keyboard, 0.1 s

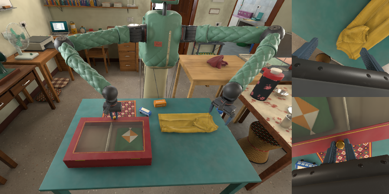R -193 700 636, 0 100 0, -100 0 -4, 21. L 475 631 593, 0 100 0, -52 0 85, 110. Base. Camera 813, 2 63 78, 100 -3 0

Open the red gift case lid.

R> r2 x21
